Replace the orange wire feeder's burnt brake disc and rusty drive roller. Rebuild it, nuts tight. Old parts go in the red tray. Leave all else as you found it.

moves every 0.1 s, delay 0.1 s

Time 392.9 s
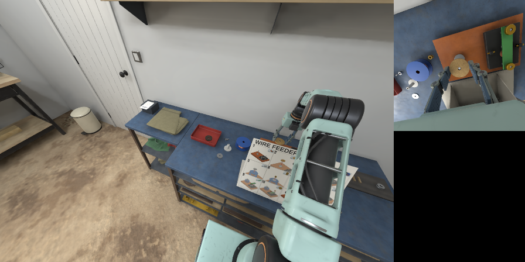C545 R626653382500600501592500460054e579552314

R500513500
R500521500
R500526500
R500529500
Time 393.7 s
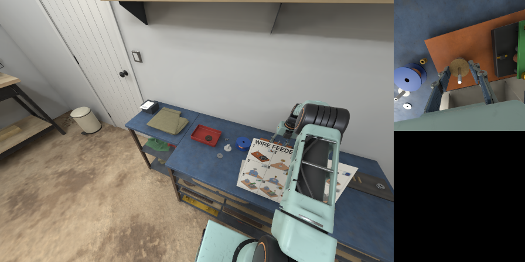C545 R626671382500600501592500460054e581561317

R500510499
R500504500
hold
hold
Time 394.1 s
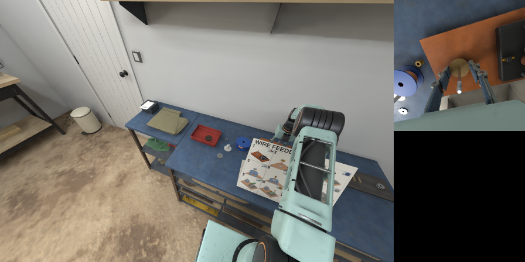C545 R626676382500600501592500460054e582564318

R500501500500500500514
hold
hold
hold
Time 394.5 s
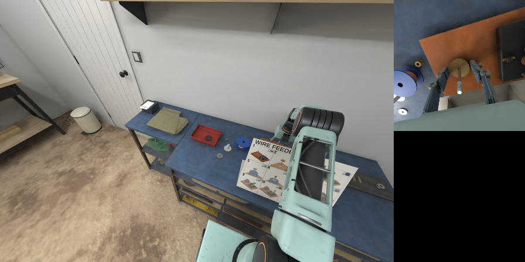C545 R626677382501600501592500460069e582564318

R500496500
R500490500
R500478500
R500466500
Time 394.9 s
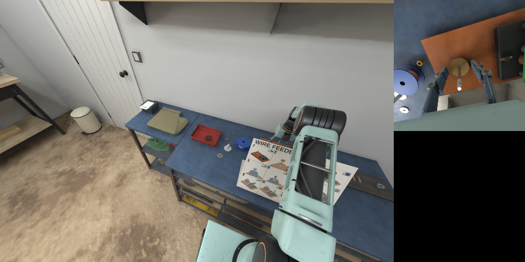C545 R626672382500600501592500460069e581561317

R500457500
R500454500
R498453500
R496453501
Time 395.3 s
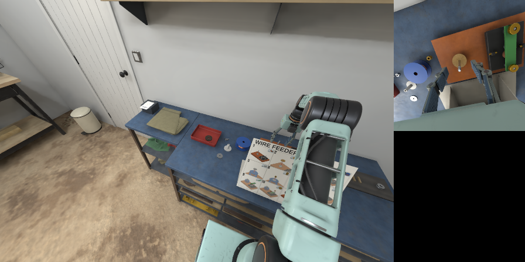C545 R626655382501600501592500460069e580553314

R484463502
R467483505
R454500508
R450510508
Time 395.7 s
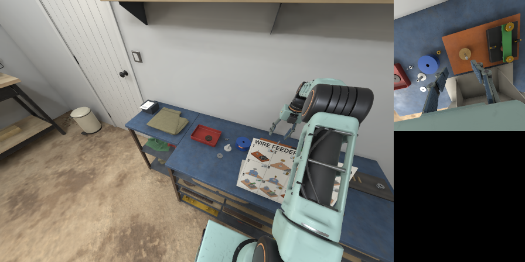C545 R616642384501600501592500460069e574544312

R451513508
R450514508499500501500
R449513509
R451513508
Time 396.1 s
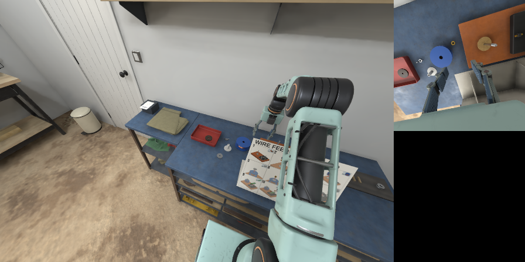C545 R594648387500600500592500460069e563540314

R451513507
R449514507
R451514508
R452514508
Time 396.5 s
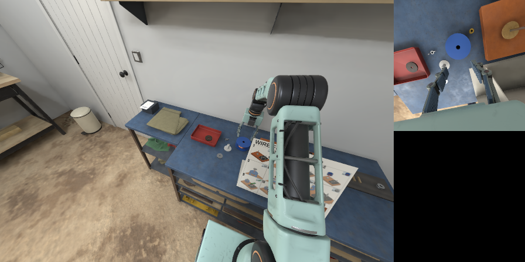C545 R569655391500600500592500460069e550541317

R456518507
R465526505
R478529504
R490525502
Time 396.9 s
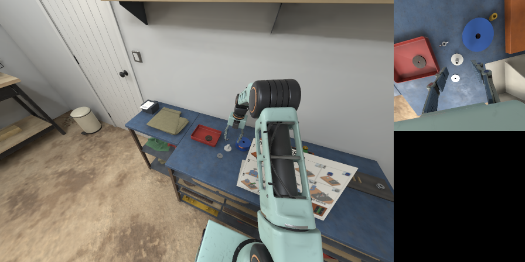C545 R554665393501600500592499460069e543546321

R497518501
R500511500
R500506500
hold
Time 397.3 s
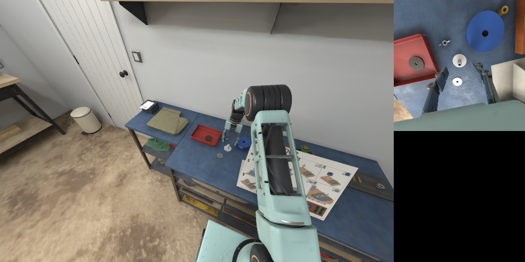C545 R553670393500600500592500460069e543549323

R500500500
hold
hold
R500505500500500500465
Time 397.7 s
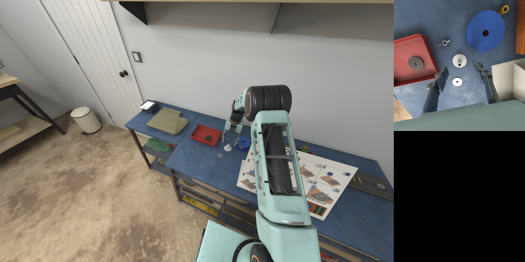C545 R553671393500600500592500460069e543549323

R500511500
R501516500
R501517500
R500513500e497508504
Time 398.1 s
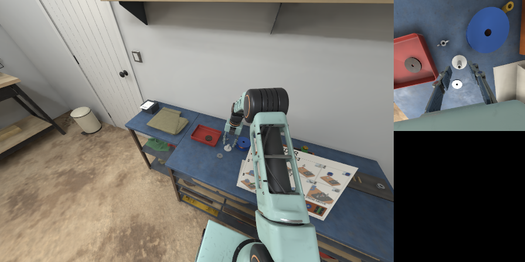C545 R553677393500600500592500460035e543553325

R500509500
R500503500500500500500
hold
R500500500
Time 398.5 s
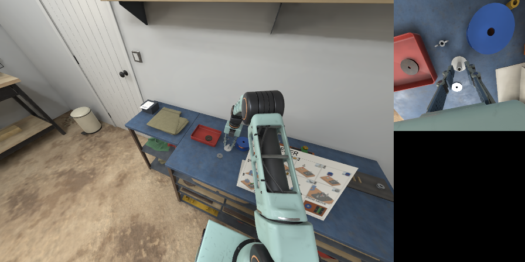C545 R553679393500600500592500460034e542554325

hold
R500500500500500500466
R500500500
hold
hold
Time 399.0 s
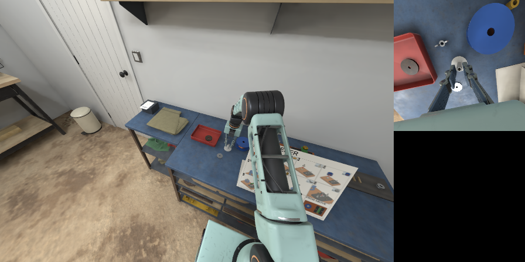C545 R553679393500600500592500460016e542554325

hold
hold
hold
hold
R500493500
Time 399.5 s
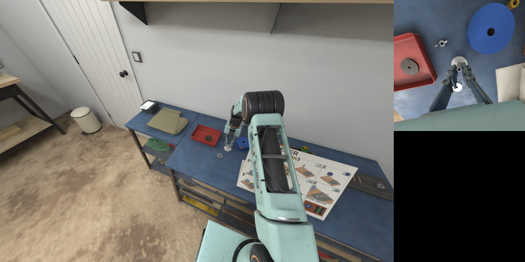C545 R553679393500600500592500460014e542554325

R501485499
R508474498
R517467497
R530466496
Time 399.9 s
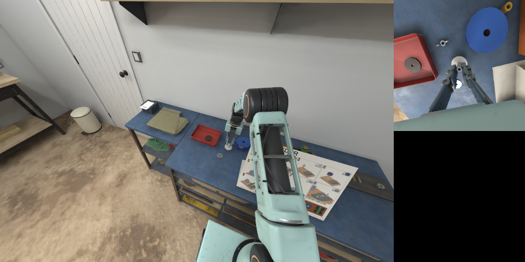C545 R556671393500600500592500460014e544548322

R541471494
R545475493
R545476493
R547475492
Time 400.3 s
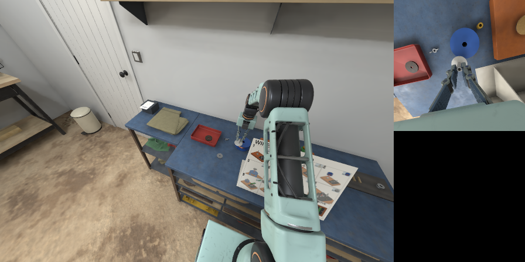C545 R573658390500600500592500460014e553542317

R547475492
R546476493
R545476493
R546475493
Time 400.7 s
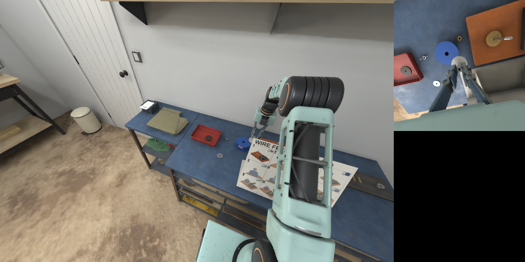C545 R593647387500600500592500460014e563540313

R545476493
R545476493
R544479493
R542489493
